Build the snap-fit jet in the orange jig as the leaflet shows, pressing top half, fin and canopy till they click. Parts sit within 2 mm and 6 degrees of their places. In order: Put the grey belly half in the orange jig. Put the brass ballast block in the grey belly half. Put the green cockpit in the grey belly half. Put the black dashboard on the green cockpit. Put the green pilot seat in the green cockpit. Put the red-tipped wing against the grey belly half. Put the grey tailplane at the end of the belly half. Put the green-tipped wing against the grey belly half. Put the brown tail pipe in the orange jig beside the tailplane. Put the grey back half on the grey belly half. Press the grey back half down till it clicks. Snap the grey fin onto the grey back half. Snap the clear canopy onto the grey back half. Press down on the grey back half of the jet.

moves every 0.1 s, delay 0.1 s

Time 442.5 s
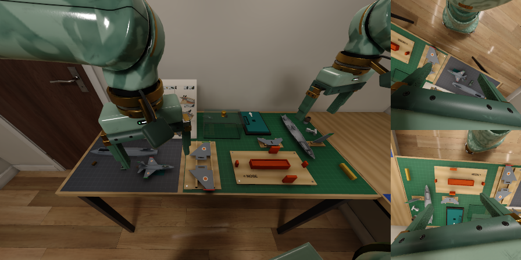C543 R589563331501600500404501473110e629532276 L480561294499600500404499472110e411502272

hold
B501499499
B504497495
R500500500 L500500500 B509495489
B514492483
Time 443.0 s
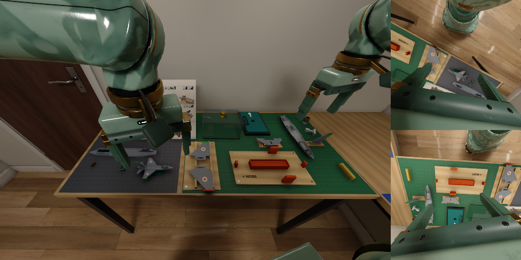C543 R589562331501600500404501473110e629532277 L480561294499600500404499472110e411502272

B518489479
B521487475
B524485472
B526483469
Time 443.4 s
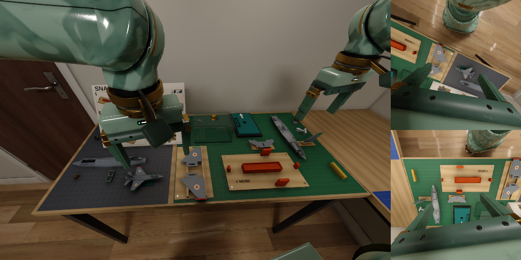C543 R589563331501600500404501473110e628532276 L480561294499600500404499472110e410502270

B527483468
B527482467
B527482467
B526483468
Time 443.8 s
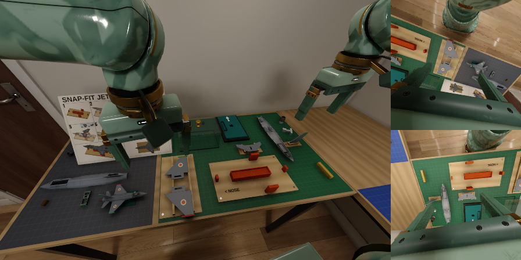C543 R589563331501600500404501473110e628532276 L480561294499600500404499472110e410502269

B524485470
B522486473
B519488477
B515491482
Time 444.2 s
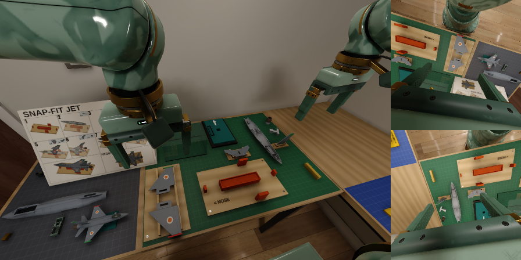C543 R589563331501600500404501473110e629532276 L480561294499600500404499472110e411502272

B510494488
B506496493
hold
hold
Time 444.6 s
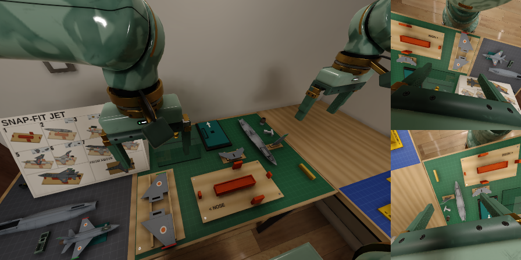C543 R589563331501600500404501473110e629532276 L480561294499600500404499472110e411502272

hold
hold
hold
R498502506500498500460
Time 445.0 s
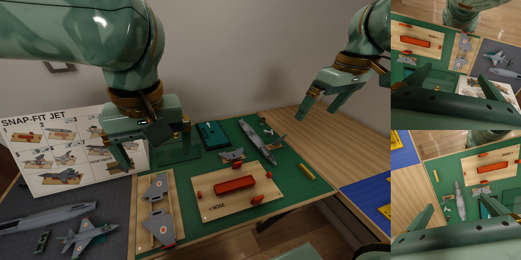C543 R589563331501600500404501473110e629532276 L480561294499600500404499472110e411502272

R497505512500495500460
R495507518500489500463
R495509520501484500500
R494510521501477500500
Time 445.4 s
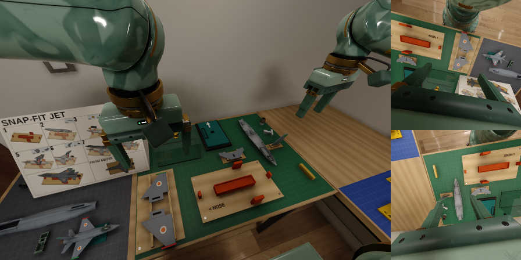C543 R587565337501600499407500462064e627530279 L480561294499600500404499472110e411502272

R494510521501472500500
R494511521501470500500
R495512521501468500500
R495513521501468500500
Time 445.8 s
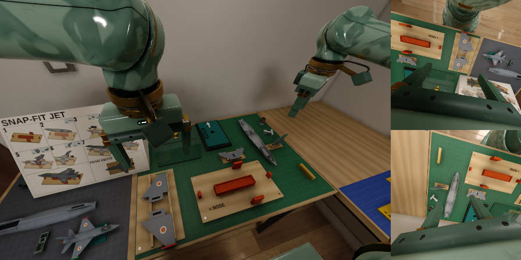C543 R585570346501600500429500430064e623528285 L480561294499600500404499472110e411502272

R495514520501468500500
R494514520501468500500
R494515519501467500500
R495516519501467500500
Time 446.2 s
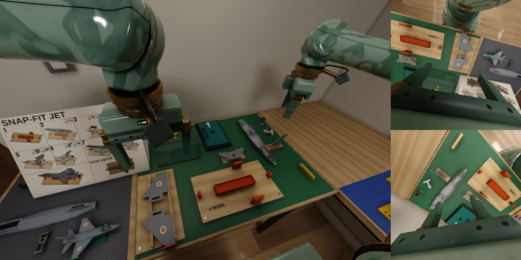C543 R583576354501600500469500405064e619529291 L480561294499600500404499472110e411502272

R496516518501468500500e490503513
R496517517500468500500
R495517516501468500500
R495520515501468500500
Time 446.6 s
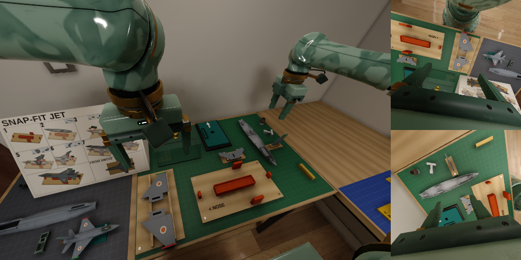C543 R581583362500600499514499401064e615531297 L480562294499600500404499472110e411502272

R496520515501468500500
R497520514501467500500
R497520513501468500500
R497521511501468500500
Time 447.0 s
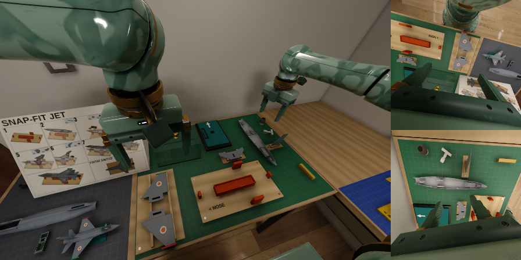C543 R579592368500600500558500418064e611535302 L480562294499600500404499472110e411502272

R497523510501468500500
R497523509501468500500e491511509
R498523508501468500500e492509507
R498523507501468499500
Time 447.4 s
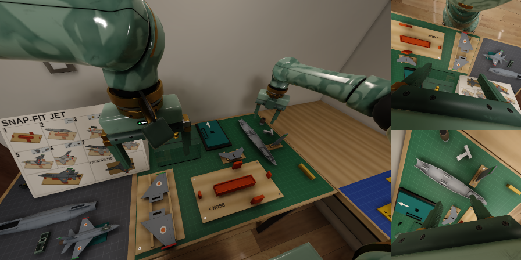C543 R578601372500600500588500452064e607540305 L480562294499600500404499472110e411502272

R498523506501467499500
R498524505500468500500
R499524504500470500500
R500524503501475500500
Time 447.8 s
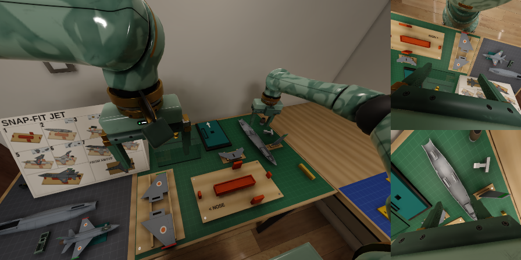C543 R578612375500600499600500497064e603546308 L480562294499600500404499472110e411502272

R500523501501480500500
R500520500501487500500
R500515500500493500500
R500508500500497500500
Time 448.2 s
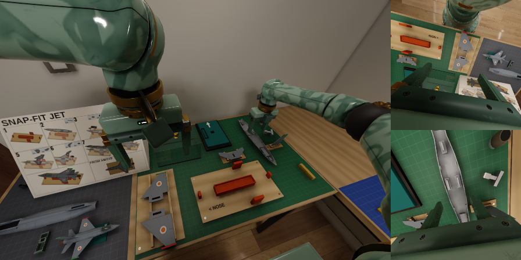C543 R577621376500600500598500522064e601551309 L480562294499600500404499472110e411502272

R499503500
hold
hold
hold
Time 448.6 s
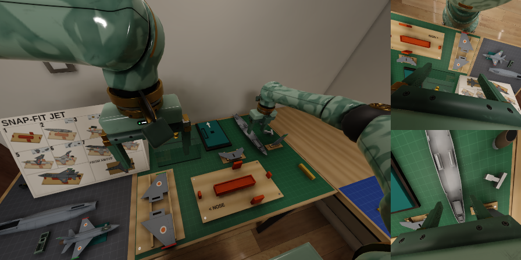C543 R577623376500600500597500524064e600552309 L480562294499600500404499472110e411502272

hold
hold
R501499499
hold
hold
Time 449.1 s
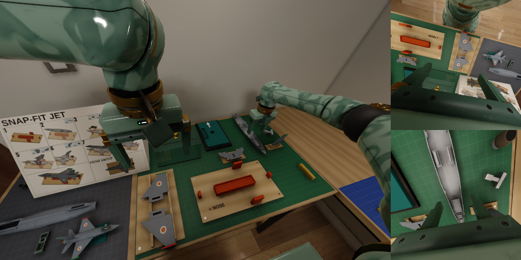C543 R577623376500600500597500524064e601552309 L480562294499600500404499472110e411502272

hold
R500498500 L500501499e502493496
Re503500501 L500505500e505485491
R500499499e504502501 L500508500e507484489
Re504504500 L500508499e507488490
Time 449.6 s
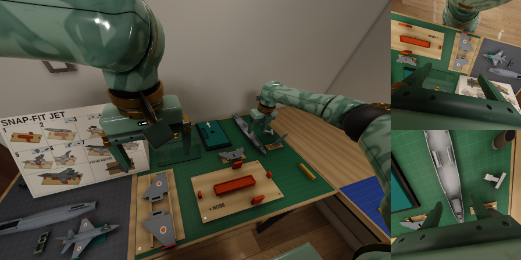C543 R578622375500600500597500524064e601551309 L480562294499600500404499472110e412499270

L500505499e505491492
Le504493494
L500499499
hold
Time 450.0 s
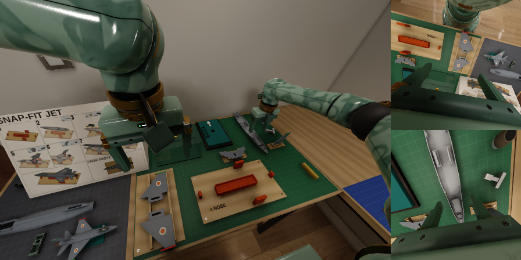C543 R578619374500600500597500524064e603550307 L480562293499600500404499472110e415492266

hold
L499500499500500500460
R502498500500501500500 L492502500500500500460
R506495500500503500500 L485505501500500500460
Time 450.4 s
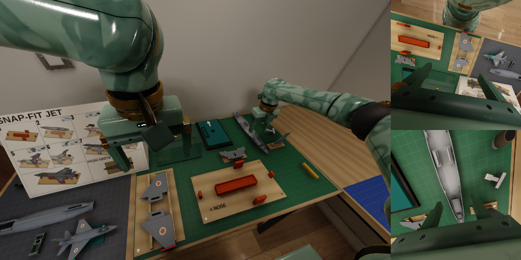C543 R578619374500600500597500523064e603550308 L480561293499600500404499472095e415491265

R511490500500508500500 L477508502500501500460
R516487500500512500500 L471510503500502500460
R518486500500514500500 L462512503500503500485
R518486500500514500500 L453515505500504500500
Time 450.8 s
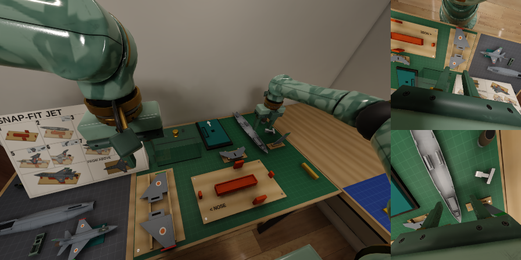C543 R584614374500600500600500508064e605548306 L467566294500600500403500475026e403496263

R513489500500510500500 L448517505500505500500
R509492500500506500500 L447518505500506501500
L447518505501507501500
L447518506501507501500
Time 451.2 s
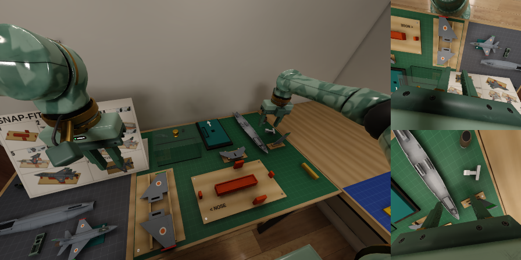C543 R588611375500600500600500498064e607547305 L448572296500600500402500482026e391504257

L447517506500506501500
L447517506500506501500
L446518506500506500500
L446518506500506500500
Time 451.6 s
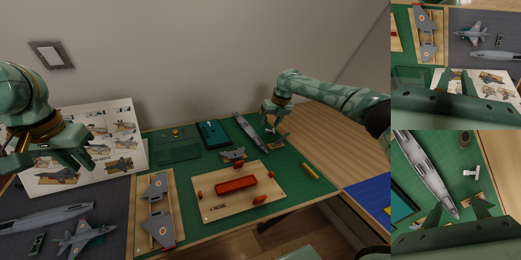C543 R588611375500600500600500498064e607546305 L426580299500600500400500491026e378515248

L446518506500506501500
L447517506501507501500
L447517506501507501500
L446517506501506501500
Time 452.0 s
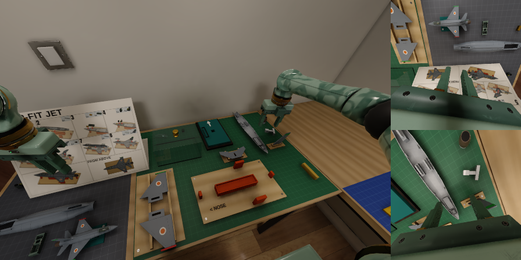C543 R588611374500600500600500498064e606546305 L403588301500600500400500501026e370525239

L446517506500506501500
L446517507500506501500
L446517507501506501500
L447518507501506500500
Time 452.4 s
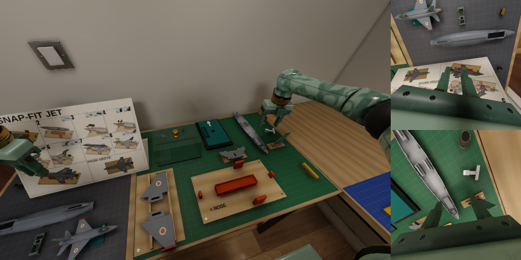C543 R588611375500600500600500498064e607546305 L381596304500600499400500510026e367532233

L447517506501507500500
L447517507501507501500
L448517507501506501500
L450517507500505501500
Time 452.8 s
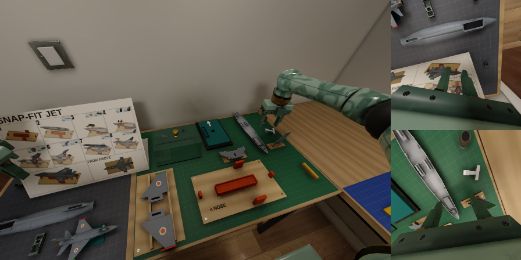C543 R588611375500600500600500498064e607546305 L359603306500600500402501519026e367537234

L458514506
L467511506501502501500
L475507505
L481506504
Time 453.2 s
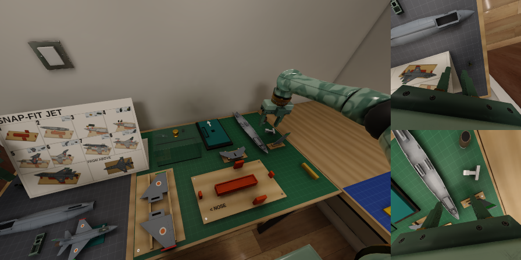C543 R588611375500600500600500498064e607546305 L341609308500600499403501524026e370543243

L490503503
hold
hold
hold
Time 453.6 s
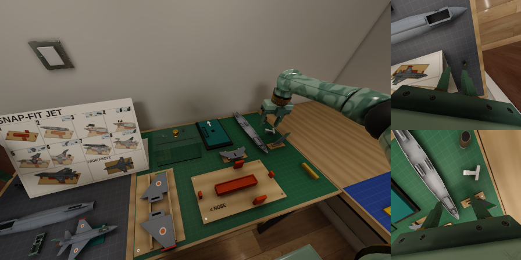C543 R588611375500600500600500498064e607546305 L338610308500600500403500524026e371544245

L500499500
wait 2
L500498500
hold
L500499500
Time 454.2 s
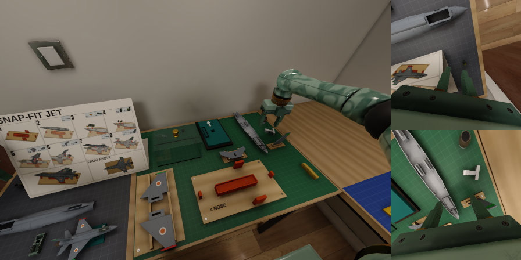C543 R588611375500600500600500498064e607546305 L338610308500600500403500524026e371544245

hold
hold
B499497503
B495490513
B489479528
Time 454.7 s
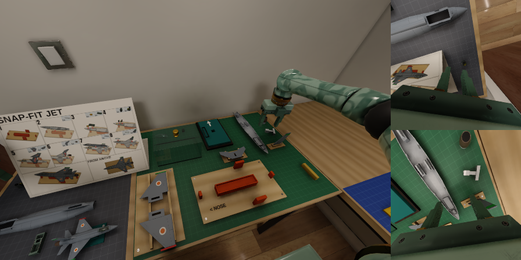C543 R588611374500600500600500498064e607546305 L338610309500600500403500524026e371544245

B485469541
B482461549
B481458553
B481458553
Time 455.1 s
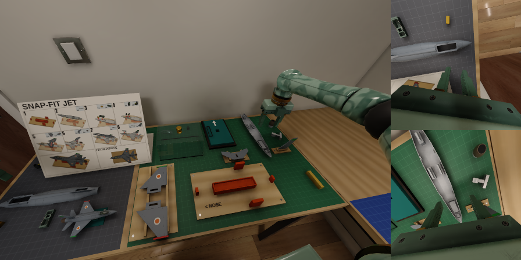C543 R588611375500600500600500498064e606546304 L338610309500600500403500524026e369544248

B482463549
B485470539
B490480526
B496491511
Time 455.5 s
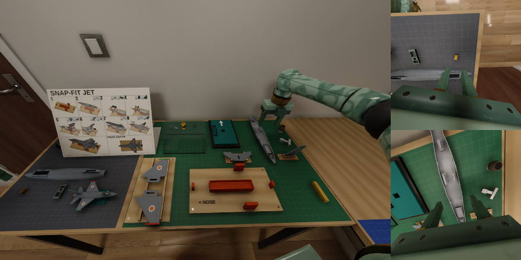C543 R588611375500600500600500498064e606547305 L338610309500600500403500524026e370544247

hold
hold
hold
hold
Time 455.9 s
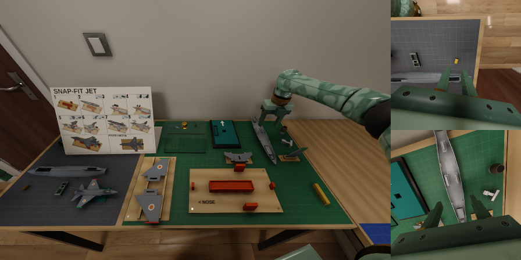C543 R588611374500600500600500498064e607546305 L338610308500600500403500524026e371544245

hold
hold
hold
hold
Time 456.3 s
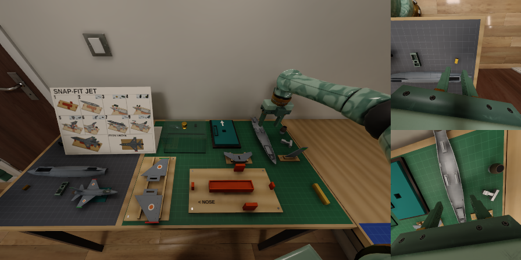C543 R588611375500600500600500498064e607546305 L338610308500600500403500524026e371544245

R500500499 L500500500
R500506500e500517500 L500506500e499516499
R500515500e501534500 L500515500e497533497
R501523499499500500500e501543500 L499522499e496542496
R501522500e502541500 L499521500e496541497
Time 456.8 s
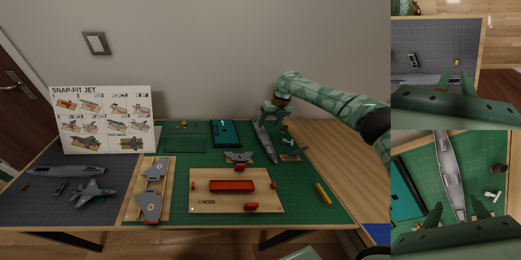C543 R588612373500600500600500498064e607550304 L339612308500600500403500524026e371547244

R501516499e503536500 L499515499e495537496
R501507499e502526499 Le498525497
R500500499501500500500e500513499 L500500499
hold
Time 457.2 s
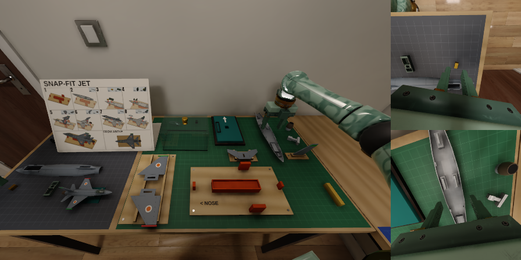C543 R590610370500600500600500498064e609557300 L339609304500600500403500524026e370555238

hold
hold
R499503501
R498506501499500499500
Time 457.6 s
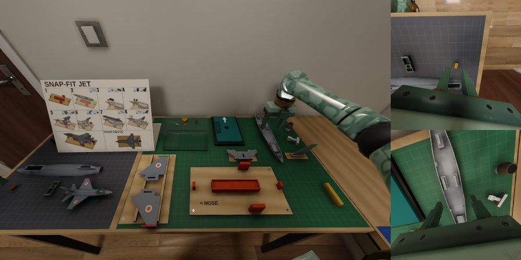C543 R589611370500600500600500498064e609559300 L339610304500600500403500524026e371555239

R498512501
R498517501
R499519501
R500516500
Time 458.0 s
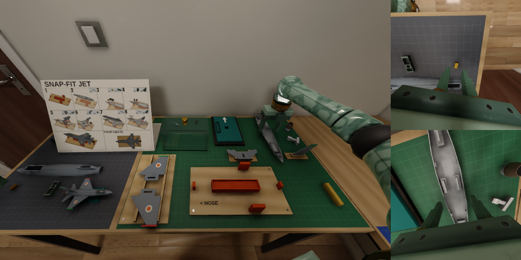C543 R588617371501600499600499498064e607561301 L339610304500600500403500524026e371555239

R500510499
R500505499
R500502500
hold
